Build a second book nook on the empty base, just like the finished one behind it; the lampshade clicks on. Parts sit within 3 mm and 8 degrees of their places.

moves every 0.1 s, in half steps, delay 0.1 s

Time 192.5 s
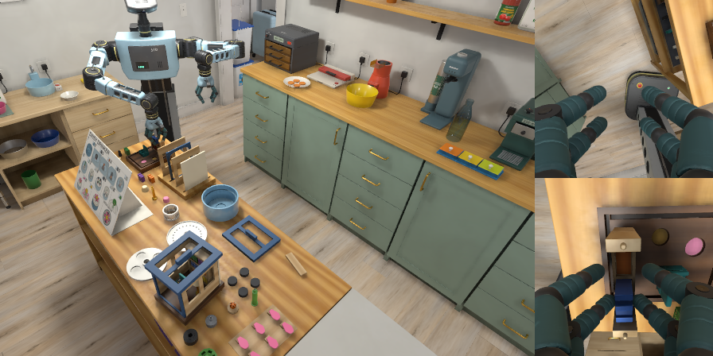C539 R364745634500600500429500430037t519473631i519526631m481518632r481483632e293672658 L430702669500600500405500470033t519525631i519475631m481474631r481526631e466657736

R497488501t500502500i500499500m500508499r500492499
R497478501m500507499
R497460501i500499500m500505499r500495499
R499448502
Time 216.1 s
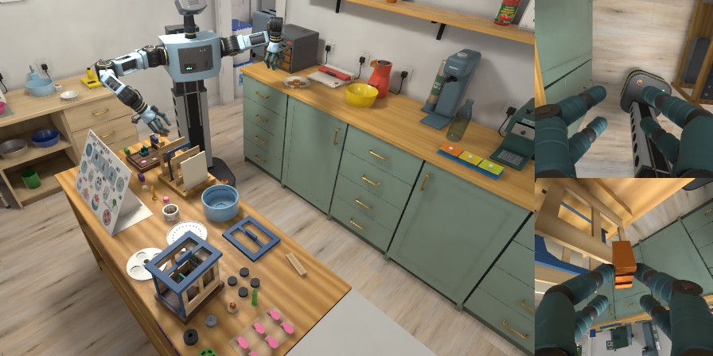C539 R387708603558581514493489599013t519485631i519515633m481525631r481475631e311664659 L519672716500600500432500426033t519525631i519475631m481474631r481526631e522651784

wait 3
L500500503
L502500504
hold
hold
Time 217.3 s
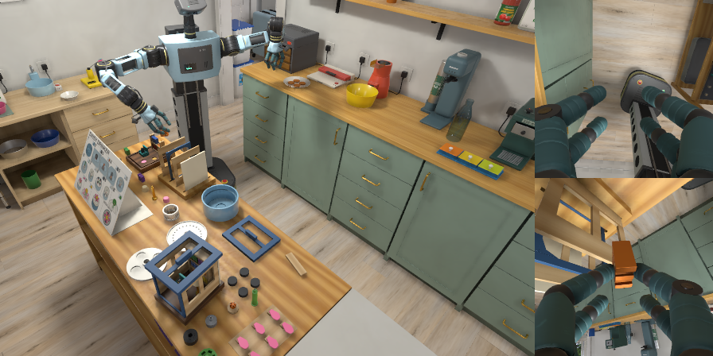C539 R387708603558580514493489599013t519485631i519515633m481525631r481475631e311664659 L520672715500600500432500427033t519525631i519475631m481474631r481526631e523652782

B512517466
B516523455
B520527444
B524531436
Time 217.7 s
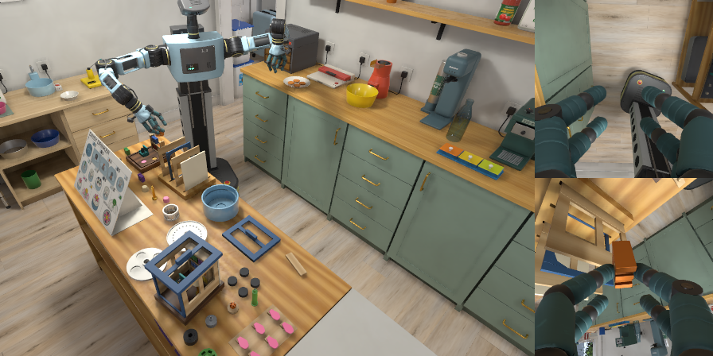C539 R380708603559580508501488599013t519485631i519515633m481525631r481475631e311664665 L523672703500600500426500433033t519525631i519475631m481474631r481526631e532652771

B527534429
B529536424
B530538420
B530538419
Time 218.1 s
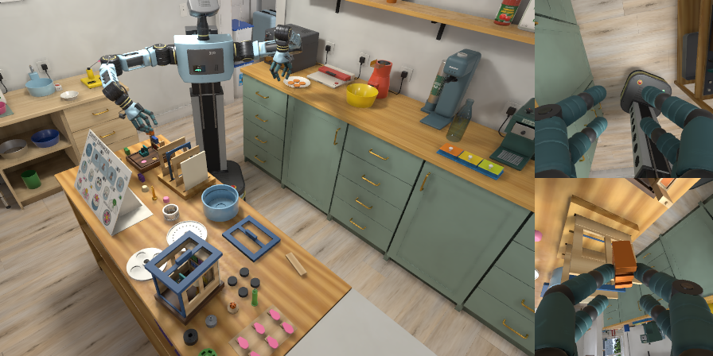C539 R367708606560580496521489597013t519485631i519515633m481525631r481475631e311664681 L527672675500600500414500449033t519525631i519475631m481474631r481526631e549652739

B530538420
B529537422
L497498503 B528536426
B525533432
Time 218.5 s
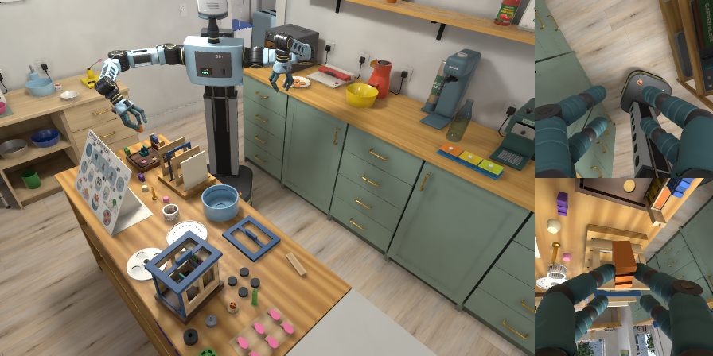C539 R351708612557580481546489588013t519485631i519515633m481525631r481475631e317664702 L523672638500600500404500473033t519525631i519475631m481474631r481526631e562652690

B522529440
B519524448
B515520459
B511515470
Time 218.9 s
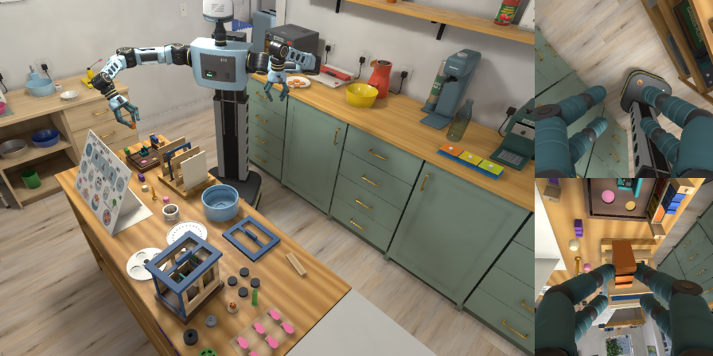C539 R343708618553580473559489580013t519485631i519515633m481525631r481475631e321664710 L517672617500600500401500489033t519525631i519475631m481474631r481526631e563652667

B506509482
hold
hold
hold
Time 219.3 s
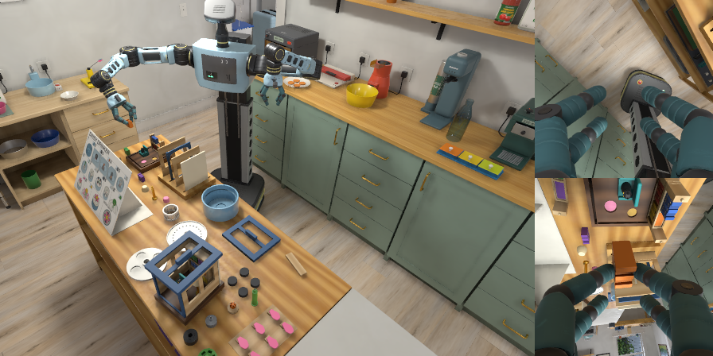C539 R340708621551580469564488576013t519485631i519515633m481525631r481475631e324664714 L513672609500600500400500495033t519525631i519475631m481474631r481526631e563652656

hold
hold
hold
hold
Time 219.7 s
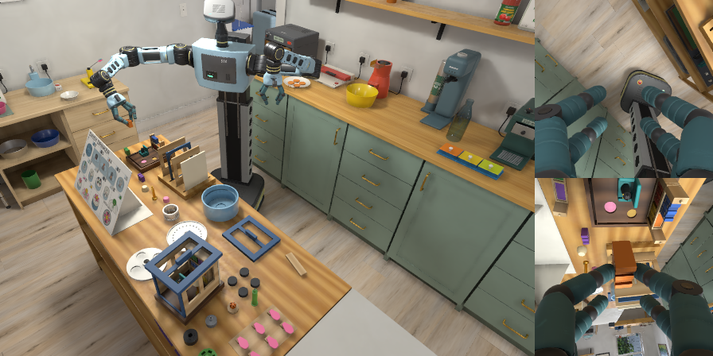C539 R339708621551580469564488576013t519485631i519515633m481525631r481475631e324664714 L513672609500600500400500494033t519525631i519475631m481474631r481526631e562652656

hold
hold
hold
hold
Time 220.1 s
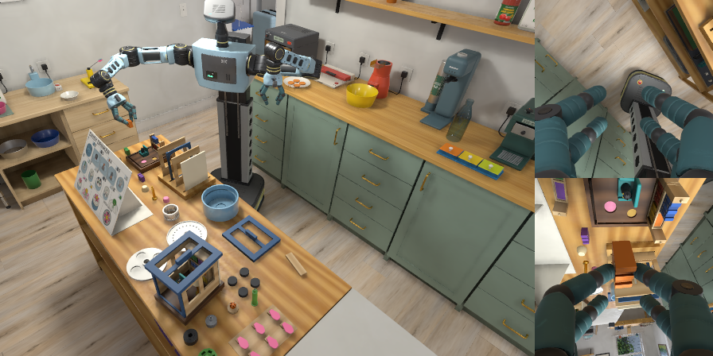C539 R339708621551580469564489576013t519485631i519515633m481525631r481475631e324664714 L513672609500600500400500494033t519525631i519475631m481474631r481526631e563652656

R520512507
R545528513
R577550524
R602566528500502500500
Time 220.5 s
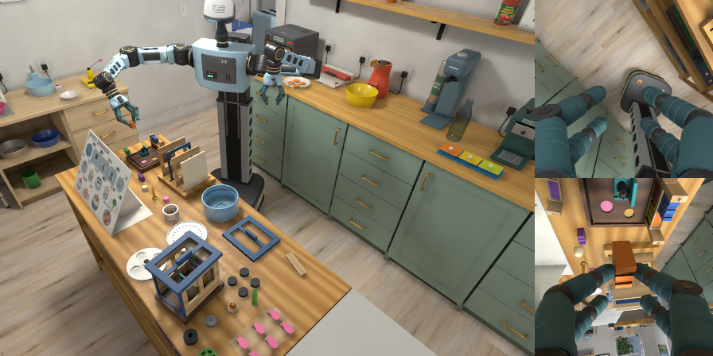C539 R343711622551580469564489576013t519485631i519515633m481525631r481475631e324664715 L513672609500600500400500494033t519525631i519475631m481474631r481526631e562652656

R618578531
R618580531500502500500
R602568528
R577552522500502498500
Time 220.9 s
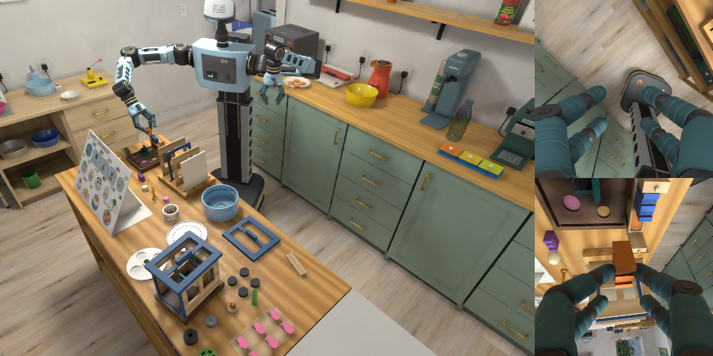C539 R362724626550581469565489576013t519485631i519515633m481525631r481475631e323667718 L513672609500600500400500494033t519525631i519475631m481474631r481526631e562652656

R545530513
hold
R506502504500500500500
R502500504
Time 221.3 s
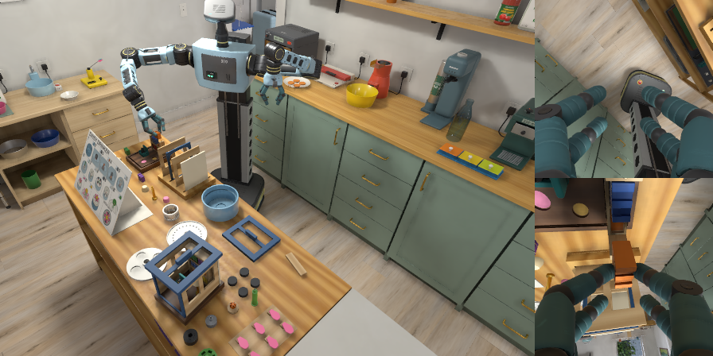C539 R369729628551580469565488575013t519485631i519515633m481525631r481475631e323668718 L513672609500600500400500495033t519525631i519475631m481474631r481526631e562652656

hold
hold
R500500502502498498500
R498504504504496498500
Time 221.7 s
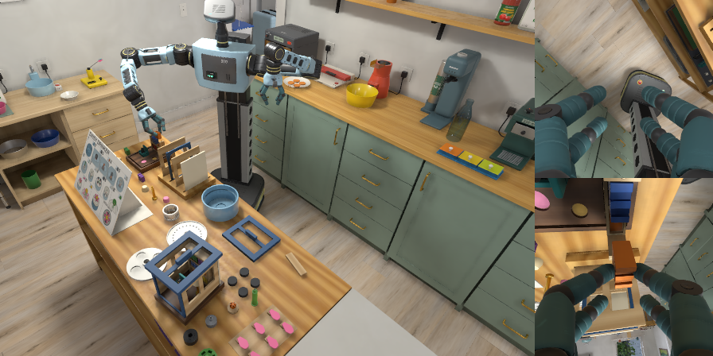C539 R369729628551581469565488575013t519485631i519515633m481525631r481475631e323668718 L513672609500600500400500494033t519525631i519475631m481474631r481526631e562652656

R498514504
R498524504
R500538502
R500546502
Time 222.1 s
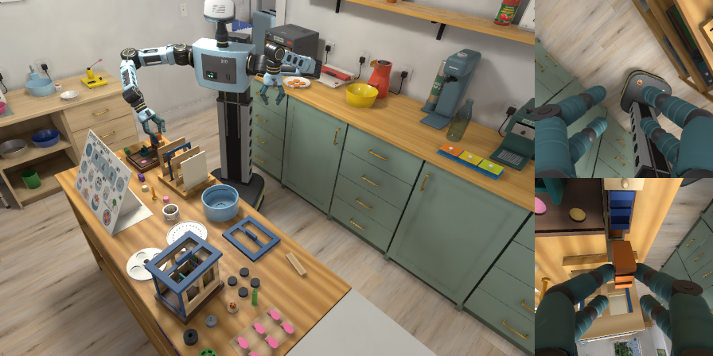C539 R369732629552581471564486576013t519485631i519515633m481525631r481475631e324669717 L513672609500600500400500494033t519525631i519475631m481474631r481526631e562652656

R500546502
R500540502
R500528502
R500516502
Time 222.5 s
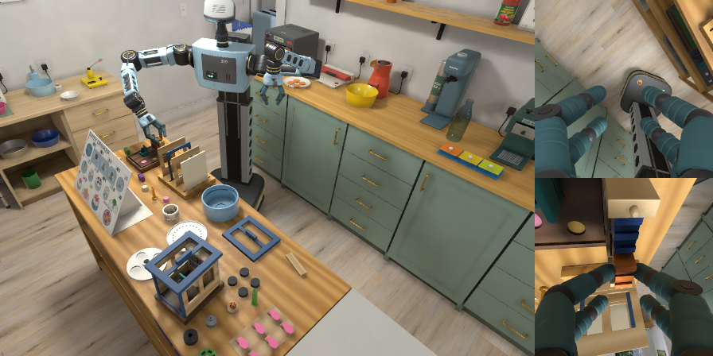C539 R369739629552581471564486576013t519485631i519515633m481525631r481475631e324671716 L513672609500600500400500494033t519525631i519475631m481474631r481526631e562652656

R500508504
R500504504
hold
R498502502
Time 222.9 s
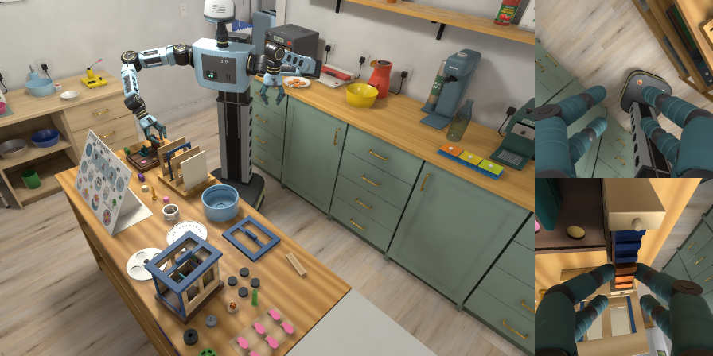C539 R369741629552581471564486576013t519485631i519515633m481525631r481475631e324672716 L513672609500600500400500494033t519525631i519475631m481474631r481526631e562652656

R496502502
hold
R498500504502500502500
R502500502504500504500
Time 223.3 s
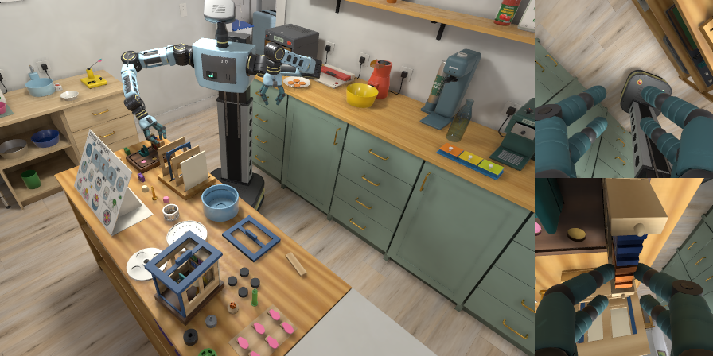C539 R369741629552581471564486576013t519485631i519515633m481525631r481475631e324672716 L513672609500600500400500494033t519525631i519475631m481474631r481526631e562652656

R504502502506500506500
R504504498507500510500
R504504498507500510500
R504502498507500510500e503492480
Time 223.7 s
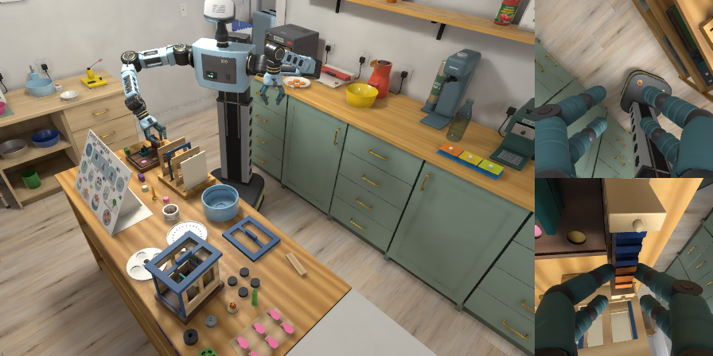C539 R369742629549583474564486575013t519485631i519515633m481525631r481475631e324672714 L513672609500600500400500494033t519525631i519475631m481474631r481526631e562652656

R504502500
R502504500
hold
Rt500501500i500497498
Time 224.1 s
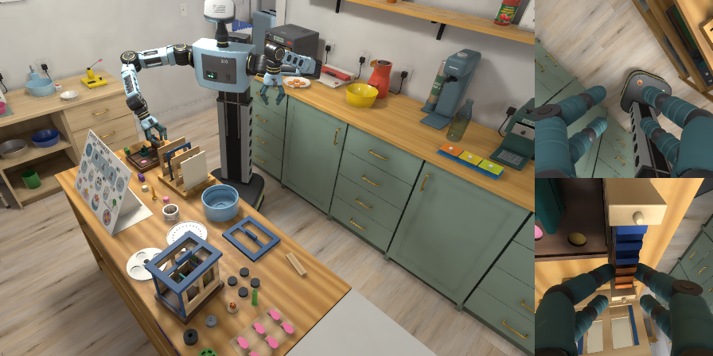C539 R369742628546586476565486575013t519485631i519515633m481525631r481475631e325671712 L513672609500600500400500495033t519525631i519475631m481474631r481526631e562652656

Rt500502500i500496497
hold
Rt500504500i500493497
Rt500505499i500490496
Rt500503499i500495498
Rt500500499i500500501
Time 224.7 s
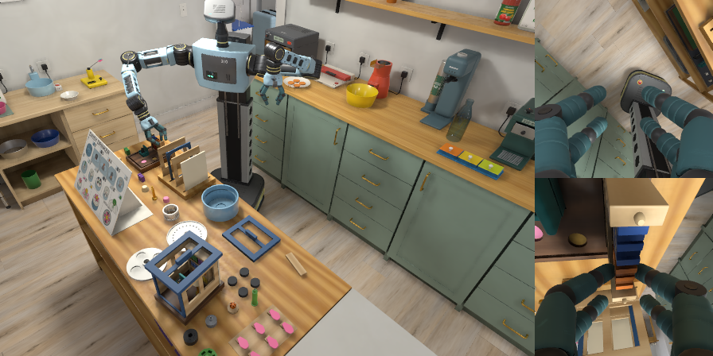C539 R369743628546586476565486575014t518485632i519515631m481525631r481475631e325671711 L513672609500600500400500495033t519525631i519475631m481474631r481526631e562652656

Rt500497500i500503500m500502500r500498500
Rt500495500i500504500m500505500r500495500
R500498502t500489500i500510499m500506500r500494500
Rt500492499i500508499m500502500r500498500
